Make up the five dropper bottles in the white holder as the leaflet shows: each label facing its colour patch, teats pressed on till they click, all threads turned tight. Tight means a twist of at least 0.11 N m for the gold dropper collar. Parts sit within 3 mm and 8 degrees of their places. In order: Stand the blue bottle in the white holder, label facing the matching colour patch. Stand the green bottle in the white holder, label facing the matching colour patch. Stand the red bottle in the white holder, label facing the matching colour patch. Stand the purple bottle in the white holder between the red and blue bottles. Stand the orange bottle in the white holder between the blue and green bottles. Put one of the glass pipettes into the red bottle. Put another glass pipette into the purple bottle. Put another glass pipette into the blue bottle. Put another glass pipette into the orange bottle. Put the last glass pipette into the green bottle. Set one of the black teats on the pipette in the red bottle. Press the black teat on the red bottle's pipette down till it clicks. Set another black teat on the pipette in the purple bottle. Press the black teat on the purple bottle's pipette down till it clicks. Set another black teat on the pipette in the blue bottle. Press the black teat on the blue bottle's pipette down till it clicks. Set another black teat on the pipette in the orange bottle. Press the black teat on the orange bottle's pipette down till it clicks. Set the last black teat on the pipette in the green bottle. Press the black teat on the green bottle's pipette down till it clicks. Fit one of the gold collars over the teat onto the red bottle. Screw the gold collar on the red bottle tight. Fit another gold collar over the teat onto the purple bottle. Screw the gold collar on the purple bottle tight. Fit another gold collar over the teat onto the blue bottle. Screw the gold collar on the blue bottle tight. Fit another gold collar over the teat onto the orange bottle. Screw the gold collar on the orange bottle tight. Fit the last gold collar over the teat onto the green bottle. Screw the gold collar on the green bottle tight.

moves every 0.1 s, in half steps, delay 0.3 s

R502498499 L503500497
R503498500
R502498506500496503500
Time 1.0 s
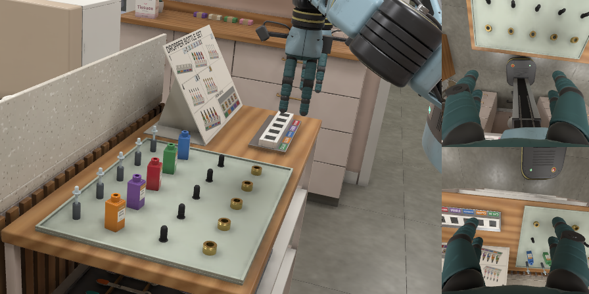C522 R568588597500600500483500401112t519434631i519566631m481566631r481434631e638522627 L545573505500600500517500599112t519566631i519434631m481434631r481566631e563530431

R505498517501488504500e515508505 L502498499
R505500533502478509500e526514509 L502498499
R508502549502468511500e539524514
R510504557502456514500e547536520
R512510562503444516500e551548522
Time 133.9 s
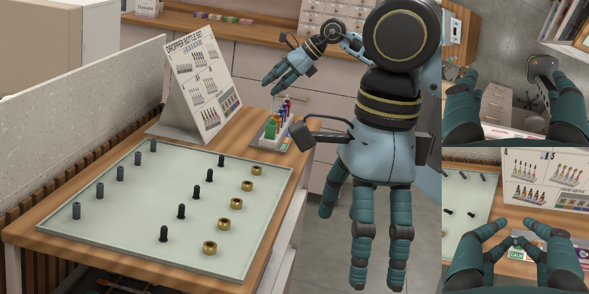C522 R548602627436577508513500599023t519480631i519520631m481510632r481490632e647586591 L546573377500600500493500600112t519566631i519434631m481434631r481566631e611551356

hold
R502504499
R500510500
R500524500
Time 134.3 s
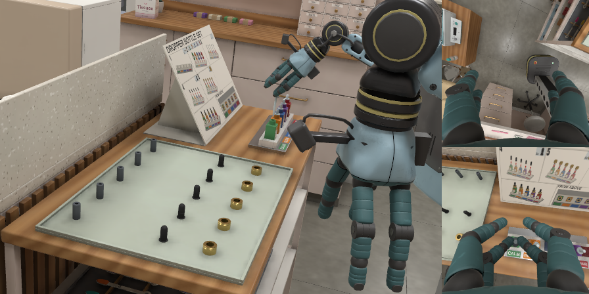C522 R548603628436576509514500599023t519480631i519520631m481510632r481490632e648586590 L546573377500600500493500600112t519566631i519434631m481434631r481566631e611551356

R502540499
R502554499
R503562500e515496490
R503566500e516484494
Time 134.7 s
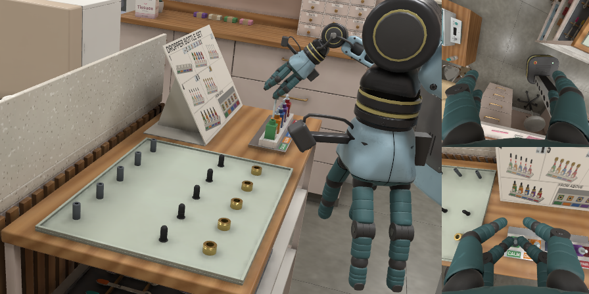C522 R548606628436576509514500599023t519480631i519520631m481510632r481490632e648587590 L546573377500600500493500600112t519566631i519434631m481434631r481566631e611551356

R503564500e519474497
R503548500
hold
hold
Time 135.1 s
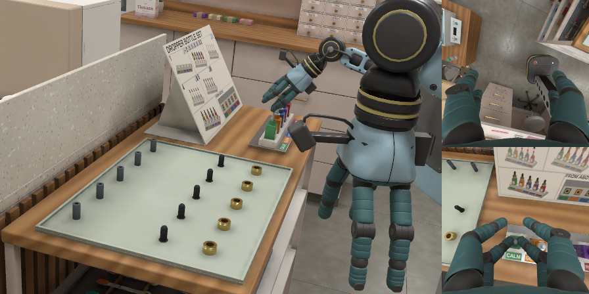C522 R548617628436576509514500599023t519480631i519520631m481510632r481490632e651585588 L546573377500600500493500600112t519566631i519434631m481434631r481566631e611551356

hold
hold
hold
hold
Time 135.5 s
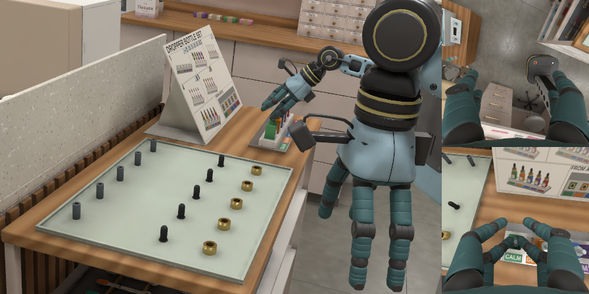C522 R548620628436576509514500599023t519480631i519520631m481510632r481490632e651584588 L546573377500600500493500600112t519566631i519434631m481434631r481566631e611551356

hold
R500500497
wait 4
Rt500498500i500503500m500504499r500496499
hold
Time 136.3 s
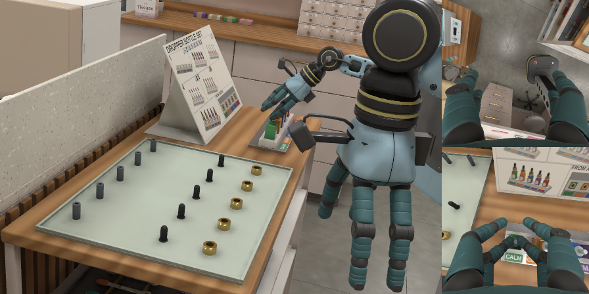C522 R548620627436576509514500599023t519480631i519520631m481510632r481490632e652584588 L546573377500600500493500600112t519566631i519434631m481434631r481566631e611551356

Rm500504499r500496499
Rm500505499r500495499
Rt500499500m500506500r500494500
Rm500506500r500493500
Rm500507501r500493501
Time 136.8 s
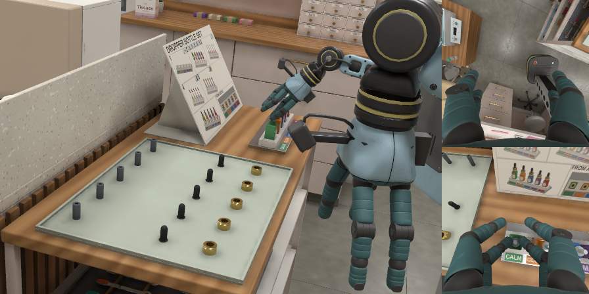C522 R548620627436576509514500599028t519478631i519522631m481514631r481486631e652584588 L546573377500600500493500600112t519566631i519434631m481434631r481566631e611551356

Rm500505500
hold
hold
R490474485500502497500r500499500e500464516
